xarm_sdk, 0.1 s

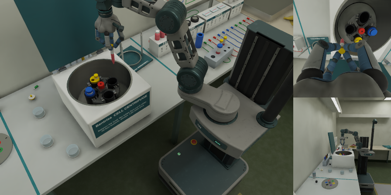R 302 -511 369, 0 0 -100, 77 -64 0, 16, tips 0 -19 156, 18 0 156, 0 16 156, -17 0 156. Base. Camera 721 295 1053, -39 -50 -77, -78 62 -1
arm.set_servo_cartesian([301.7, -510.6, 369.0, -179.9, 0.3, 50.1])
arm.set_gripper_position(87)
arm.move_thumb(0.0, -19.0, 155.9)
arm.move_index(18.1, 0.0, 155.6)
arm.move_middle(0.0, 16.3, 155.6)
arm.move_ring(-17.1, 0.0, 155.6)
base.move(0.0, 0.0, 0.0)

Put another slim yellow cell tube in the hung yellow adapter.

arm.set_servo_cartesian([300.8, -510.5, 369.1, -179.9, 0.2, 50.2])
arm.set_gripper_position(8)
arm.move_thumb(0.0, -12.3, 153.0)
arm.move_index(7.0, 0.0, 150.5)
arm.move_middle(0.0, 5.4, 150.6)
arm.move_ring(-6.0, 0.0, 150.5)
base.move(36.9, 0.0, 0.1)
